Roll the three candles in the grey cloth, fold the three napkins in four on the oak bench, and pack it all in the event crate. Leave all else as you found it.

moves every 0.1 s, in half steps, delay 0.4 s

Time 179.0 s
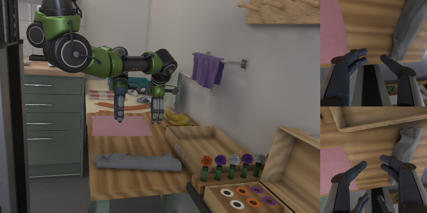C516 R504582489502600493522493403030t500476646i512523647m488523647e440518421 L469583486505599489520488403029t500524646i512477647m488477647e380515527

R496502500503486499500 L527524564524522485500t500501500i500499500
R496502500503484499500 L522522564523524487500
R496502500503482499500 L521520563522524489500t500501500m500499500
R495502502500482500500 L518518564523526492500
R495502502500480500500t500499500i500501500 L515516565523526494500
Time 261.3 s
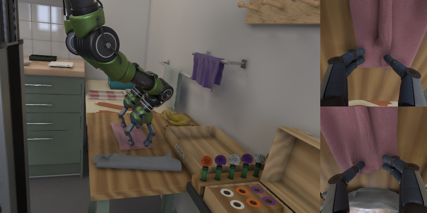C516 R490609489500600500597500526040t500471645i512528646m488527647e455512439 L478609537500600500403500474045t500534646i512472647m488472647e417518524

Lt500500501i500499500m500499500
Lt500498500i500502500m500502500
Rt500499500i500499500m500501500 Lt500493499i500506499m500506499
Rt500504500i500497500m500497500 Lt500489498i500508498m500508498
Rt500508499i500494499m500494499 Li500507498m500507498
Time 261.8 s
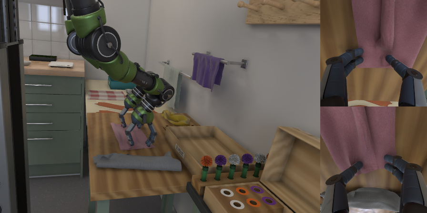C516 R491609489500600500597500526050t500466645i512532647m488533646e455512439 L479609537500600500403500474051t500537645i512469647m488469647e418518524

Rt500511498i500493499m500492499 Lt500502501i500495501m500495501
Rt500508499i500494499
Rt500504500m500496500
Ri500498500 Lt500504501
Rt500492501i500507501m500505501 Lt500504501
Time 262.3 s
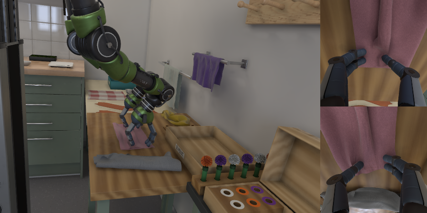C516 R491609489500600500597500526042t500470645i512528646m488530646e455512439 L479609537500600500403501474034t500527644i512476645m488476645e418518524

Rt500491501i500508501m500507501
Rt500492501m500506501
Rt500494501
Rm500503500
Lt500502500
hold
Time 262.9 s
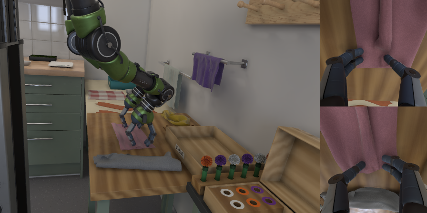C516 R491609489500600500597500526041t500471645i512528646m488529646e455512439 L479609537500600500403500474047t500533646i512469647m488469647e418518524

R498498499501500498500m500501500 L498498499
R498494499t500499500m500499500 L498494499501500498500
R498488499502500496500t500501500 L496488498502500496500t500501500
R497482496502500496500t500501500m500500501 L496484498i500501500m500501500
R496478495503500495500t500504500i500497500m500498500 L496478500501502494500t500495499i500503499m500503499
R497474494502500492500t500502500i500499500 L495474502502500492500t500497500i500501500m500501500
R497474489503502490500t500505499i500497500m500496499 L491472504501498489500t500496499i500503499m500503499
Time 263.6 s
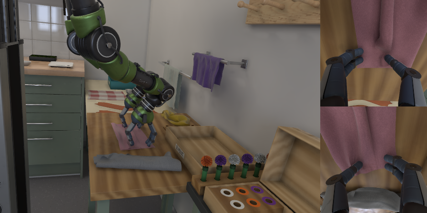C516 R491609489501600500597499526050t500466646i512531646m488533646e455512439 L479609537500600500403501474049t500534646i512469647m488469647e418518524

R495472484504506488500t500502500i500499500m500498500 L489472508502496488500t500499500i500501500m500501500
R491472475505510487500t500503500i500497500m500498500 L484472512501492485500t500497500i500502500m500502500
R488472467506512485500t500500501i500499500m500500501 L482472517501488485500t500499501i500500501m500500501
R488474459506514485500m500499500 L477474522501486485500t500497500i500502500m500502500
R488478459505516487500t500501500 L477476522501484485500t500500501i500500501m500500501
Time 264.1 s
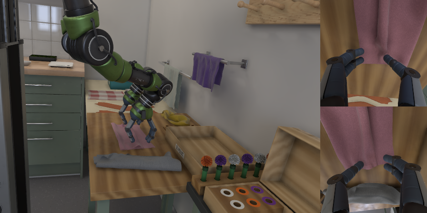C516 R491604488505600502597494525044t500469645i512530646m488531646e450514434 L478604537505600502404505474044t500531645i512470646m488470646e413519523

R489482465504514488500t500501499 L479482518502486488500t500499500i500501500m500501500
R492486473503510490500m500499500 L483486514503490490500t500501500
R495492484 L491492509501494494500
hold
hold
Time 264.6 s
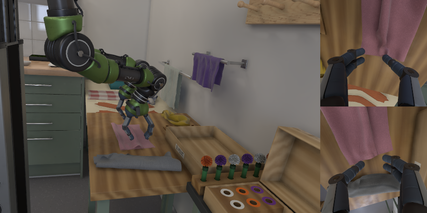C516 R489599481516599505597484516041t500470646i512528646m488529647e439518422 L474599541516599503407516467039t500529646i512472647m488472647e402519520

hold
hold
hold
L496500498
L496500498
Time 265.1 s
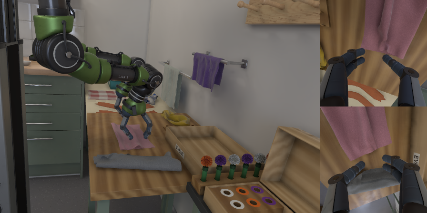C516 R489597478520598505597479511040t500471645i512528646m488528647e435519418 L473597544521598505410521462040t500530646i512472647m488472647e398518518

L496500498
hold
hold
R495502504499498502500t500498500i500501500m500501500 L496502495501502503500i500499500m500499500
R492506511498494504500t500496500i500503500m500503500 L491506491500502504500t500503500i500497500m500497500
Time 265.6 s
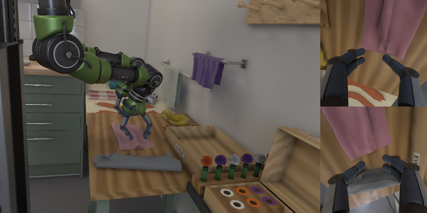C516 R489597478520598505597479512040t500471645i512528646m488528647e435519418 L472597543521598505410521462040t500530646i512472647m488472647e398518518

R487512520496486507500 L489510483500504509500
R485516528494482511500t500496500i500504500m500504500 L486514479498506512500t500503500i500496500m500496500
R482518533493480512500m500503500 L486518475497508514500t500503500i500496500m500497500
R481520535492480514500t500497500i500504500m500504500 L485522474497508514500t500503500i500496500m500496500
R481522531495482513500 L485522476497506514500
R484522525496484512500i500502500m500502500 L486520479498504512500
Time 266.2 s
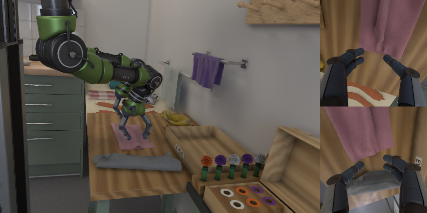C516 R487599480517598505597482517045t500468645i512530646m488530647e436518420 L471598542517598504409518463045t500532646i512470647m488470647e398518518

R487520516497490510500 L490518485499502511500t500501500
R492518511498494508500 L491518488498502508500
R493516505498498508500 L493518492499500506500
R496516503 L494516494499500506500
R497514501498500504500 L496514495
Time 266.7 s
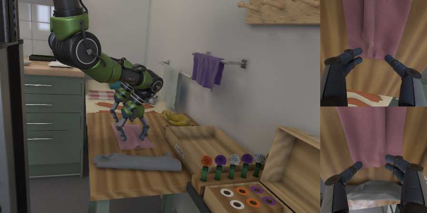C516 R484603487507600502595493530052t500465645i512534646m488534647e443517429 L468603537507600502406507468052t500535646i512466647m488466647e401519520

R497512501 L496512498498500504500
R497508501501500503500 L496508498499500502500
R496506498 L498506499
hold
hold
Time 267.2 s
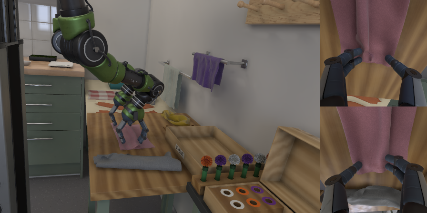C516 R483607489503600500595497532052t500465645i512534646m488534647e447515434 L467607535502600501405502468052t500535646i512466647m488466647e404519521

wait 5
L501498498
hold
hold
hold
hold
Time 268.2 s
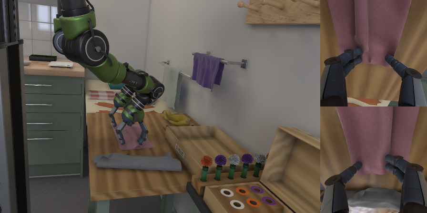C516 R482608489502600501595498532052t500465645i512534646m488534647e448515434 L467608535501600501405501468052t500535646i512466647m488466647e405519521

R498502499 L498500499
L498502499
R498504499 L498504499
R498504499 L498504499
R498504499 L498504499
R500504500 L498504499
hold
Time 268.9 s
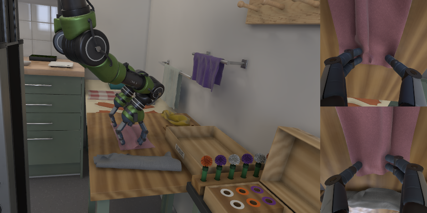C516 R482609489502600501595498532052t500465645i512534646m488534647e448515435 L467609535501600501405501468052t500535646i512466647m488466647e406519521

Rt500500501
Rt500500501
hold
hold
hold
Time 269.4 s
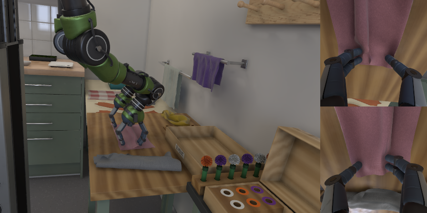C516 R482609489502600501595498532053t500465645i512534646m488534646e448514435 L467609535501600500405501468052t500535645i512466647m488466647e406519521

L498502499
hold
hold
R498502499i500501501 Lt500501500
L498504499
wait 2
Rt500498500i500503500m500503500 Lt500502501i500497500m500497500
R501502498m500502500
Rt500496500i500505500m500503500 L500502500t500505501i500495500m500495500
R503502499t500496500 L502504501t500505500
R503504499t500494500i500506500m500503500 L502504501t500507500m500497500
R503502499m500503500 L502502501t500506500
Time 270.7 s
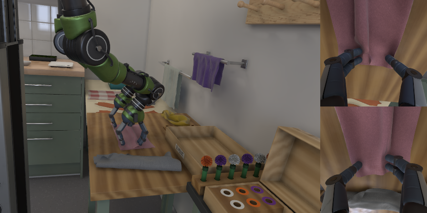C516 R482609489501600501595498532053t500464646i512534647m488535646e449514435 L467609535501600500405501468053t500536645i512466647m488466647e406519521

R503502499t500493500i500506500m500505500 Lt500507500i500497500m500497500
R503502499i500505500 L502502501t500506500m500497500
R503504499t500493500i500506500m500506500 L503504499t500506500i500495500m500495500
Ri500501500m500503500 Lt500505500
R503504499t500494500m500502500 L503502499t500505500i500494500m500494500
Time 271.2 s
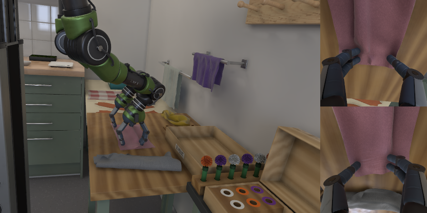C516 R483609489501600501595498532061t500460645i512539647m488538646e449514436 L468609536501600500405501468061t500540645i512462647m488462647e407519521

Ri500499500 Li500495500m500495500
R503502499t500494500i500501500m500504500 L502502501t500505500i500494500m500494500
R503502499m500503500 L502504501i500495500m500495500
R503504499t500495500i500503500m500503500 L502504501t500505500i500494500m500494500
R503504499t500497500 L503502499
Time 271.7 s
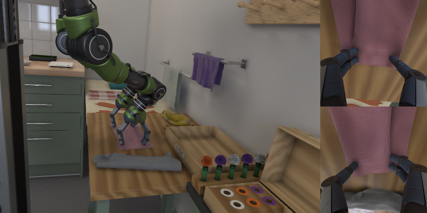C516 R484609489501600500595499532072t500455645i512544647m488542646e450514437 L469609536501600500405501468071t500546645i512457646m488457646e408519522

R503504499t500496500i500504500m500503500 L503502499t500505500i500494500m500494500
R503504499t500497501 L502504501
R503504499t500497501i500506500m500504500 L502504501t500505500i500499500m500495500
R503504499i500506499 L502502501i500501500m500499500
R501504498i500504500 Lt500501500m500501500
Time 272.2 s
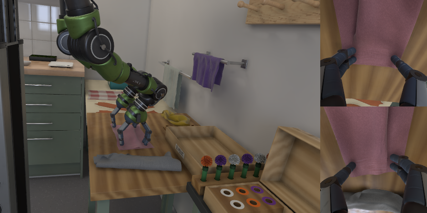C516 R485610490501600500595499532080t500449645i512545647m488546646e451513437 L469609536501600500405501468081t500550645i512451647m488451646e409519522

Rt500499500i500499500m500499500 L500502500t500493500i500504500m500506500
Rt500505500i500495500m500495500 Lt500486500i500508500m500510500
Rt500511500i500490500m500491500 Lt500482499i500511500m500512500
Rt500516500i500488500m500488500 Lt500486500i500509500m500510500
Rt500513500 Lt500491500i500508500m500508500
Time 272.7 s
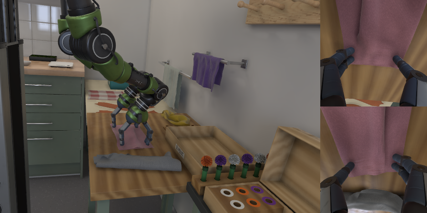C516 R486610490501600500595499532088t500446646i512551646m488550646e452513438 L470610537501600500405501468089t500554645i512449647m488447646e410519522

R501504498t500509500i500493500m500493500 Lt500495500i500506500m500506500
Rt500506500i500494500m500495500 Li500505500m500505500
Rm500496500
hold
Rm500498500
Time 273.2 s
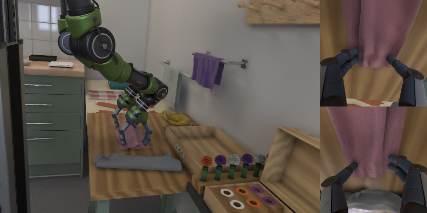C516 R486609490501600500595499532066t500456645i512540646m488539646e452513438 L470609537501600500405501468061t500538645i512460646m488460646e410519522

hold
Lt500499501
R499502497t500501500i500501500m500501500 L498502499t500500501i500500501m500500501
R499500497t500497500i500506500m500506500 L498498499t500503501i500497500m500497500
R498494499t500494500i500510500m500511500 L498494499t500507500i500495500m500495500
R498490499500500496500t500493500i500511500m500511500 L496490498501500498500t500507500i500494500m500494500
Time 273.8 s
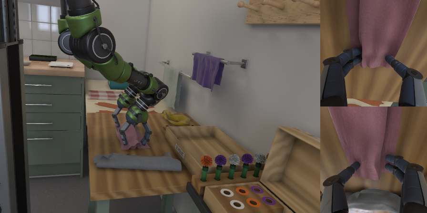C516 R486609490501600500595499532057t500460645i512535647m488534646e452513438 L470609537501600500405501468054t500535645i512464646m488464646e410519522

R496484498t500494500m500508500 L496484498500500496500t500506500m500496500
R496480495500500496500t500499500i500501500m500502500 L496480498500500496500t500501500i500499500m500499500
R497478496500500496500t500499500i500501500m500501500 L496478498501500494500t500501500i500499500m500499500
R498480499501500494500t500501500i500499500m500499500 L498478499t500499500i500501500m500501500
R498480499501500494500t500503500i500498500m500498500 L498480499501500494500t500497500i500502500m500502500
R500480500501500494500t500507500i500495500m500495500 L500482500501500494500t500493500i500505500m500505500
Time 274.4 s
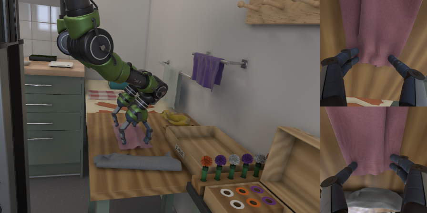C516 R486608490503600500595497532076t500453645i512546647m488545647e450514437 L470608537502600501405502468067t500543645i512459647m488459647e409519522

R499480497502500492500t500502500i500499500m500499500 L500482500502500492500t500498500i500501500m500501500
R499482497502500492500t500507500i500494500m500494500 L500482500503500490500t500493499i500506499m500506499
R501484498503500490500t500504500i500496500m500496500 L498482499503500490500t500498500i500503500m500503500
R501486498502500492500t500505500 L498484499502500492500t500494499i500505499m500505499
R501488498502500492500t500510499i500492499m500492499 L500488500502500492500t500500501i500502500m500502500
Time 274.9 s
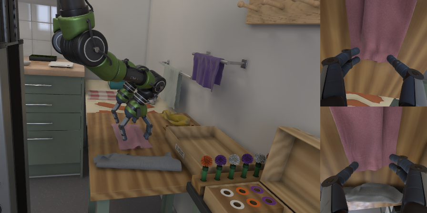C516 R486603490507600501595493532069t500457645i512543647m488543647e447515434 L470603537506600501406507468060t500538645i512461647m488461647e405519521

R500490500501500494500t500502500i500498500m500498500 L500492500t500496500i500503500m500503500
Rt500508499i500493499m500493499 Lt500501501i500500501m500500501
R498498499501500498500t500497500i500501500m500501500 L501496498501500498500t500501500
hold
Rt500495501
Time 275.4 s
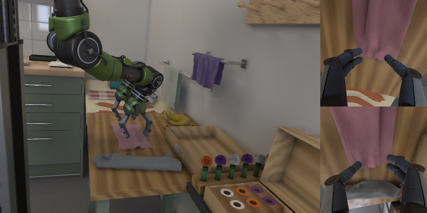C516 R487600490513599503594487532053t500466645i512536646m488536646e444516430 L471600537513599503406513468051t500534645i512466646m488466646e400519520

hold
Rt500500501i500500501m500500501 Li500501500m500501500
R500496496501500498500 L498498499500498500500
R500494491502502496500t500501500i500499500 L498498499498494499500t500499500
R504490484503504495500t500503499i500498499m500498499 L499496497497486496500t500497499i500503499m500503499
R505484478503506490500t500507498i500495499m500495499 L500494496496478495500t500494499i500505499m500505499
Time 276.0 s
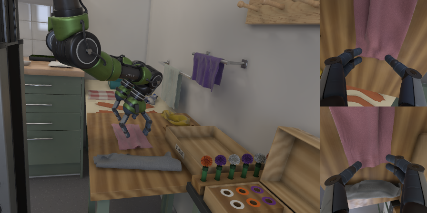C516 R487600490514599503594485532056t500463646i512536646m488536646e443516430 L471600537514599503406514468052t500535645i512466647m488466647e399519519

R508480472504508488500t500503500i500498500m500498500 L501492494496470495500t500498500i500503500m500503500
R508476468505510487500t500508499i500493500m500493500 L499492493496466495500t500493499i500506499m500506499
R509476466506510485500t500500501i500500501m500499500 L500492491496464495500t500499500i500502500m500502500
R511474467506510485500t500506499i500496499m500495499 L501492489495462497500t500494499i500505499m500505499
R511476467506508485500t500498501i500499500m500499500 L501494489495462497500t500500501i500501500m500501500
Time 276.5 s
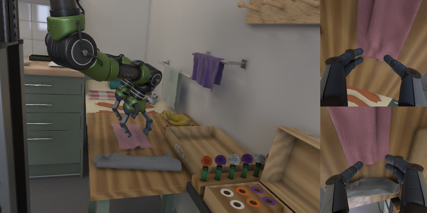C516 R488598487518598504594481529048t500468645i512533646m488533646e441517427 L471599537515599503410515459045t500531645i512469646m488469646e399518519

R512476470505506487500t500499500i500499500 L502498488494460499500t500501501i500500501m500500501
R512478470505506487500t500498501i500499501m500500501 L502500488494462499500t500502501i500499501m500499501
R514478474505504487500t500501500i500500501 L501500485493462501500t500500501
R514480474505504487500t500502500i500499500m500499500 L502500483495462502500t500498500i500502500m500502500
R516478475504504488500t500506499i500496499m500496499 L501502480495462502500t500494499i500505499m500505499
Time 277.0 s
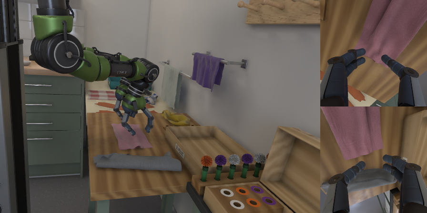C516 R490592480529595507593470521041t500471645i512529646m488529646e434519418 L472598535517599504425515435036t500527645i512474646m488474646e396518518

R516480475504504488500t500502499i500497499m500498499 L502502479494462503500t500497499i500502499m500502499
R516478475504504488500t500500501i500499500m500499500 L502504479492462502500t500499500i500501500m500501500
R516480475504504488500t500498501 L503504477493460505500t500502501
R515480476504504488500 L503504477493460505500t500501501
R514482478504502488500i500499500m500499500 L504504475493462505500
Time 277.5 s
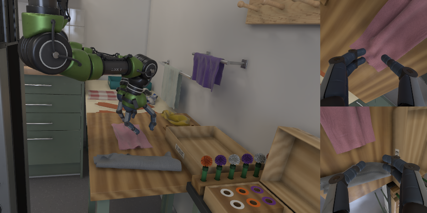C516 R494588475538592509591461517037t500474645i512527646m488527646e429519412 L473598531514599504447511416033t500525645i512475646m488475646e395518517

R513484480503502490500t500501500m500499500 L503506477494462503500
R511486483503502490500 L503506477495462504500
R509488482502502492500 L503506477495462504500
R508488486501502494500i500499500m500499500 L504506475494462506500
R508488486501502494500 L503508472494462506500
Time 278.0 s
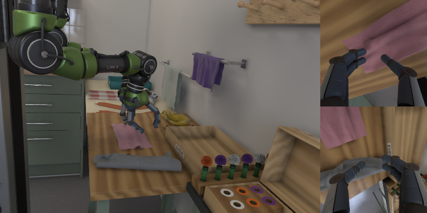C516 R498584470546588511587453514037t500472646i512527646m488527646e425518408 L474599526509600503474505404033t500526646i512475646m488475646e394518517

R507490488503502495500 L503512472495462504500
R505492487503502495500 L503512470497462505500
R504492488503502495500m500499500 L502512471497464505500
R503494490 L503512474497466505500
R501494494 L502510479496472503500
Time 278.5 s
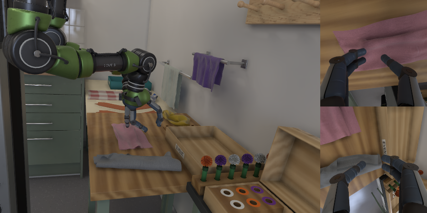C516 R500581466550586511585449512035t500473646i512526646m488526646e422518406 L475601521504600501503501400033t500526646i512475646m488475646e393518518

R500496496 L502508483497478501500
R499498497501500498500 L501504489
L498502495500494500500
L499500497
R498498499
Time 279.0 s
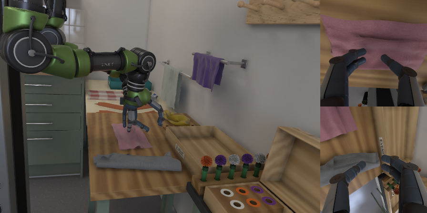C516 R502580464553584512584446510035t500473646i512526646m488525646e420518405 L475604516500600500528499404033t500526646i512475646m488475646e391518518

hold
hold
L498498499500502500500
L500498500500506500500
L500498500501512498500
L501496498501520498500t500501500
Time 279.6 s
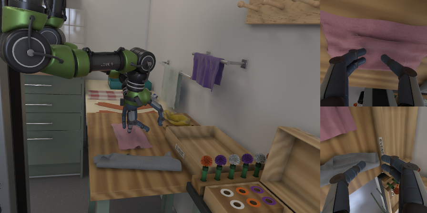C516 R502579464553584512583446510035t500473646i512526646m488525646e420518405 L476604514500600499532499405033t500526646i512475646m488475646e391517519

L502496496502526496500
L502496496502530496500
L502496496502532496500
L504496497501532498500i500499500m500499500
L504496497503534499500
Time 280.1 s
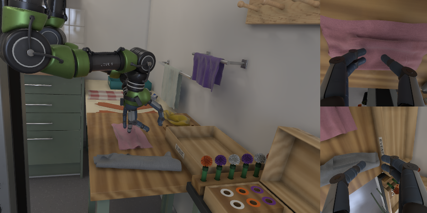C516 R502579464553584512583446510035t500473646i512526646m488525646e420518405 L476604514501600500524500403034t500526646i512475646m488475646e391518519

L504496497503534499500
L503496495502534496500
L503496495501534498500
L505496496501534498500
L505496496503534499500
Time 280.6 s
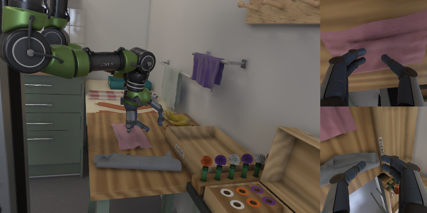C516 R502579464553584512583446510035t500473646i512526646m488525646e420518405 L477603514503600501499501400035t500526646i512474646m488474646e395518519

L504498497503534499500
L502498496503534499500
L505498496500534500500
L503498495500534500500
L505500496502534501500
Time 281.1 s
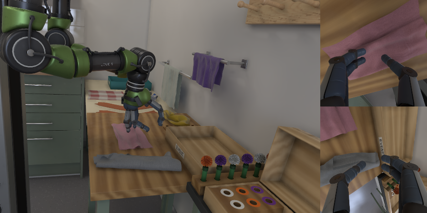C516 R502579464553584512583446510035t500473646i512526646m488525646e420518405 L478603513505600501474503404035t500526646i512474647m488474646e399518520

L505500496502536501500
L506500494502540501500
L503500495502542501500
L506500494502544501500
L506500494502544501500
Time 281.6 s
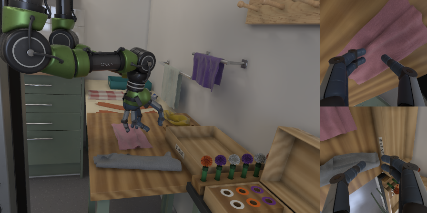C516 R502579464553584512583446510035t500473646i512526646m488525646e420518405 L479603512505600501450503414035t500526646i512474647m488474646e403519521

L506500494502544501500
L506502494502542501500
L506502494502540501500
L506502494502538501500
L506502494502536501500
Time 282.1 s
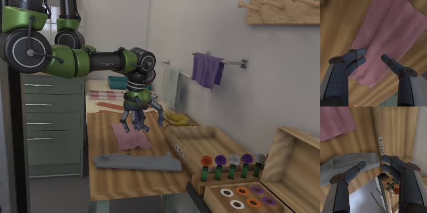C516 R502579464553584512583446510035t500473646i512526646m488525646e420518405 L481603511505600501425504434035t500526646i512474647m488474646e409519521

L503504495502532501500
L505502496502526501500
L500504496501520503500
L499504497501514503500
L499506497
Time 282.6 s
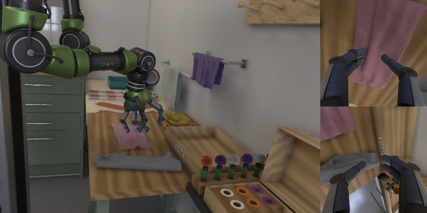C516 R502579464553584512583446510035t500473646i512526646m488525646e420518405 L482604510504600500409504459035t500526646i512474647m488474646e414518521

L501508498
L501512498499500502500
L498514499
L498514499498500504500
L498512499
